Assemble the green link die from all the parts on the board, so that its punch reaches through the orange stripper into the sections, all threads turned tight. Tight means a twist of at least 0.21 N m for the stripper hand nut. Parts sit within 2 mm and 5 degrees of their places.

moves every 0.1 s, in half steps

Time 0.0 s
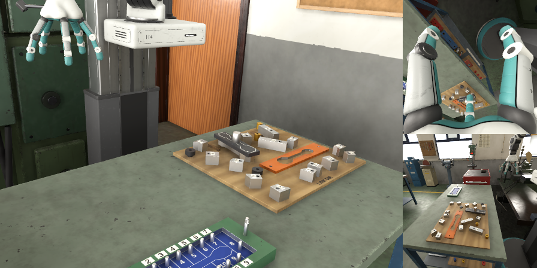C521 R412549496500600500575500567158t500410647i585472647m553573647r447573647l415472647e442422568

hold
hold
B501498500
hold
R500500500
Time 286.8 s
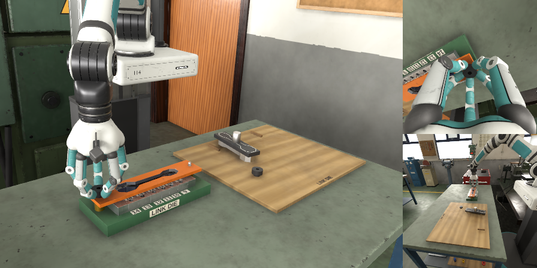C521 R454600409500600500428500570023t500480646i520494645m512515645r489515645l481494645e450479494

R501496503500602500500
R501496503500592500500
R501494503500554500500
R501494503500518500500
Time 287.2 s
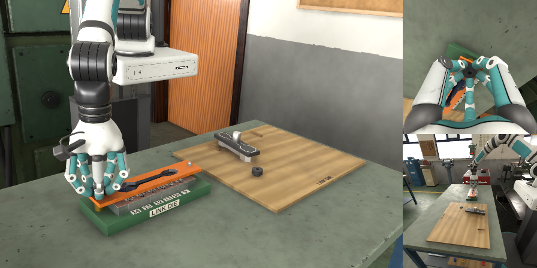C521 R454600409500600501474499596023t500479646i520493645m512515645r489515645l481494645e450480493

Rt500506497i490501495m493495496r504494497l511499495
Rt500505498i492501496m495497498r503496498l509499496
Rt500503498i494501497m496498498r502497498l506499497
Rt500501499i498500499m499499499r501499499l502500499
R501496503498498499500t500500499i500501500m500500499r500500499l500500499
R501496503498494499500t500499500i501500500l500500499
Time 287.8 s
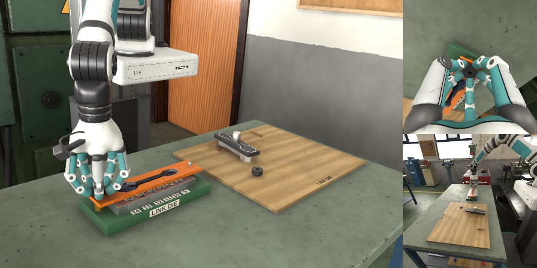C521 R454600409500600500473500596026t500478646i521493646m513517645r488516645l480494645e450479494

R501496503500482500500m500501500r500501500l499500500
R501496503500448500500t500499500i500499499m500501500r499501500l499499500
R499498502500414500500t500497500i502498499m502502500r498503500l497499500
R499498502500400500500i503498499m503502500r498503500
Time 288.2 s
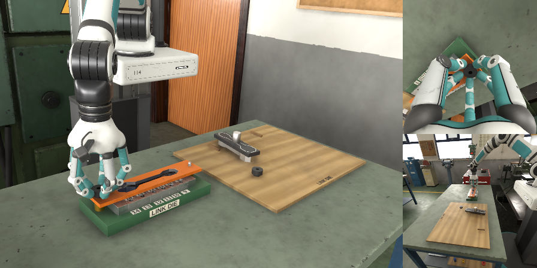C521 R455600409500600500432500573030t500476646i523492645m513518645r487518645l478493645e450479494

R498498504500398500500i502499500
R498498504500398500500m501501500
R499498502500398500500t500499501i501500501m501502501r499502501l498499501
R499498502500398500500t500498501r499502501l498499501
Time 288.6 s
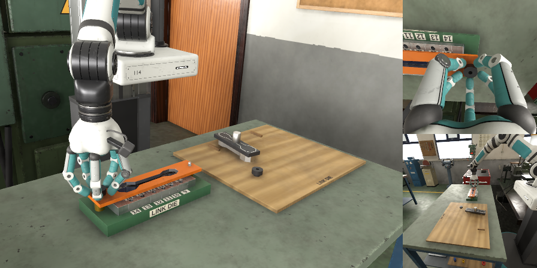C521 R454600409500600500400500504035t500474646i525491646m515520646r485520645l476492645e450479494

R501498503500400500500i501500501m501502501r499502501l497499501
R501498503500400500500i501500501m501502501r499502501l498499501
R499498502500398500500t500499500
R498498504500398500500r499501501
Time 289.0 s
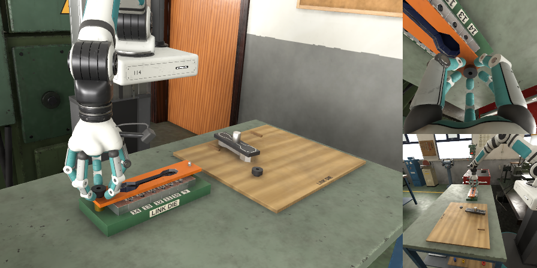C521 R454600409500600500426500433038t500473647i526491647m516522647r484522646l474491646e450479494

R498498504500398500500
R499498502500398500500
R499498502500398500500
R499498502500398500500
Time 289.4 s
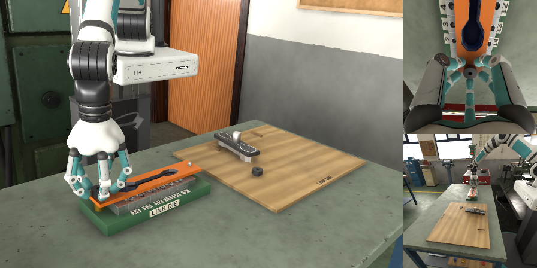C521 R454600410500600500494500400039t500472647i526491647m516522647r484522647l474491646e450479494

R499496502500398500500
R499496502500398500500
R499498502500398500500
R499498502500398500500
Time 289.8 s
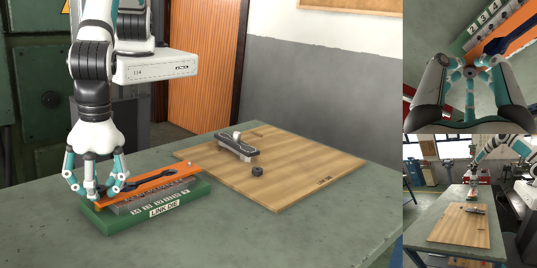C521 R454600409500600500566500425039t500472647i526491647m516522647r484522647l474491646e449479494

R501498503500398500500
R501498503500398500500
R499498502500398500500
R499498502500398500500
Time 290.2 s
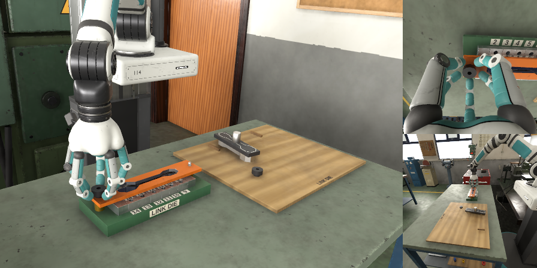C521 R454600409500600500600500493039t500472647i526491647m516522647r484522647l474491646e449479494

R499498502500400500500
R499498502500400500500
R498498504500398500500
R500498504498398499500
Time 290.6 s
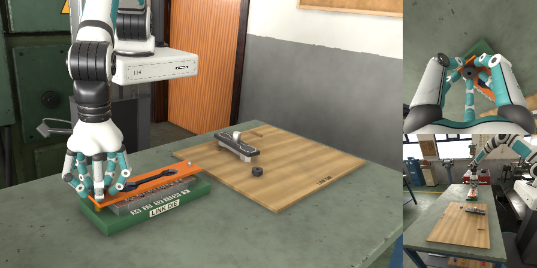C521 R454600409500600501576500565039t500472647i526491647m516522647r484522647l474491646e449480493

R501496503498398499500
R499496502500398500500
R499498502500410500500
R499498502500450500500
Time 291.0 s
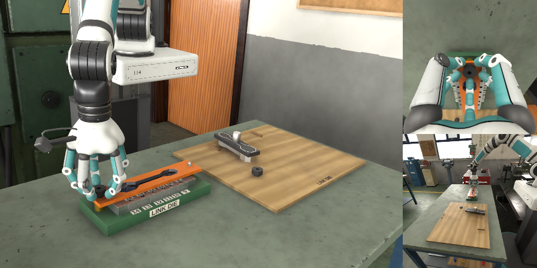C521 R454600409500600500517500599039t500472647i526491647m516522647r484522647l474491646e449479494

hold
hold
Rt500501500i499500500m499500500r501499500
Rt500504500i496501500m497497500r503496500l504501500
R499498502500506500500t500505500i495502500m497496500l507502500
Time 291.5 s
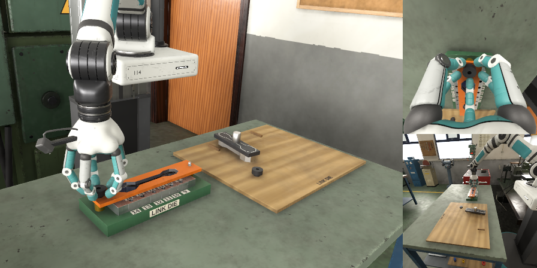C521 R454599409500600500516500599035t500475647i524492647m515521647r485521647l475492647e449479494

R499498502500516500500t500505500i495502500m497496500r503496500l504502500
R501498503498548499500t500505500i495502500m497496500r503495500l505502500
R501498503498582499500t500505500i495502500m497496500r503496500l505502500
R498498504500598500500t500504498i494502497m496495497r504495497l506502497
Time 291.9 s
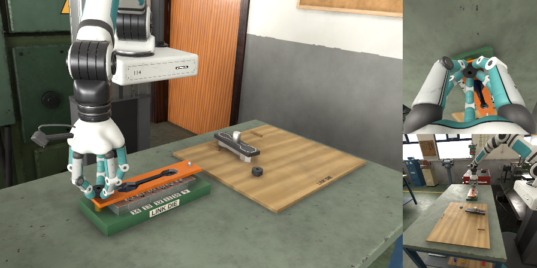C521 R454599409500600500557500582025t500479647i520493648m512517647r488517647l480494647e449479494

R498498504502602501500t500513493i481507488m489485489r511485489l519505489
R498498504500602500500t500521486i471510478m483476480r518476479l529508479
R498498504500602500500t500523485i469510476m482475478r519474477l532508476
R498496504500602500500
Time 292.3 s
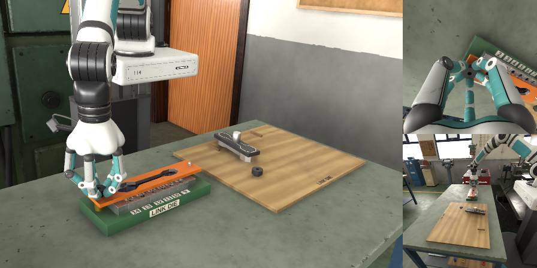C521 R454600409500600500598500518021t500481645i518495645m511515645r489515646l481496645e449479494

R498494504500602500500t500521486i470509478l532506477
R498494504500602500500l532505477
R498496504500602500500
R498494504500602500500
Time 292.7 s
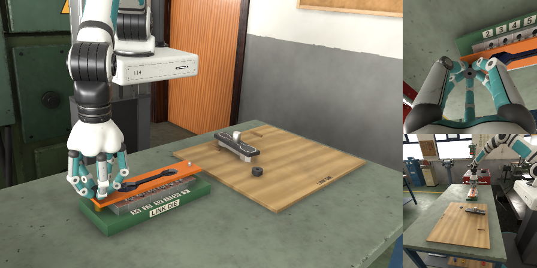C521 R454600409500600500583500444021t500481645i518495645m511515645r489515646l481496645e449479494

R498494504502602501500
R498496504502602501500
R498494504500602500500
R498494504500602500500i469508478m481477479l532504478
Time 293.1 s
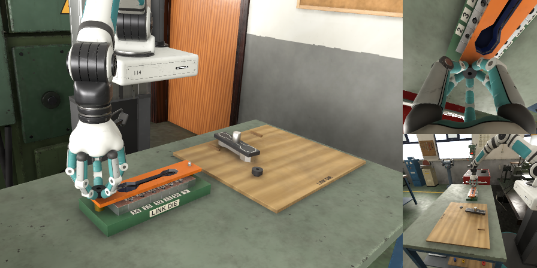C521 R454600409500600500519500402021t500481645i518495645m511515645r489515646l481496645e449480494

R498496504500602500500
R498494504500602500500
R498494504500602500500
R500496504500598500500
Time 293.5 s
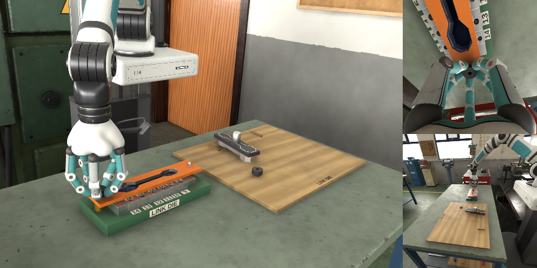C521 R454600409500600500445500416021t500481645i519495645m511515645r489515645l481495645e449480493

R500494504500576500500
R500494504500556500500
R500494504500548500500
R500494504500546500500i469507477m481477479r519476478l532504477
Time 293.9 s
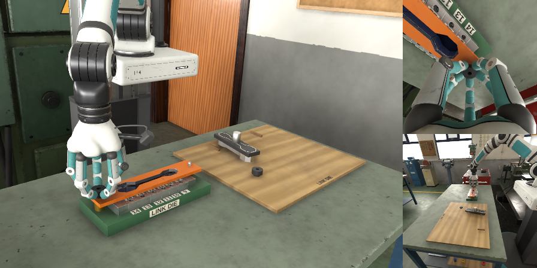C521 R454600409500600500415500448021t500481645i519495646m511515645r489515645l481495645e449480493

R500494504500546500500
R500494504500546500500
R500494504500546500500
R500494504500546500500
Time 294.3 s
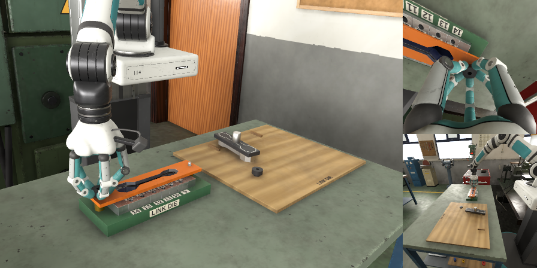C521 R454600409500600500402500481021t500481645i518494645m511515645r489515645l481495645e449480493

R500494504500546500500m480478479l533503477
R500494504500546500500
R500494504500546500500
R500494504500546500500
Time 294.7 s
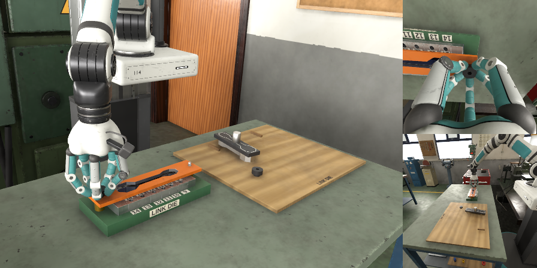C521 R454600409500600500401500517021t500481645i519494645m511515645r489515645l481495645e449480493

R500494504500546500500
R500494504500546500500
R500494504500548500500
R500494504500548500500
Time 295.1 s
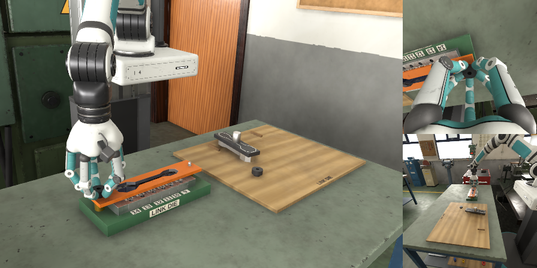C521 R454600409500600500414500550021t500481645i518494646m511514645r489515645l481495645e449480493

R501494503500546500500
R501494503500546500500t500522486i468507477m480479480r519477479l533502477
R501494503500546500500
R501494503500546500500
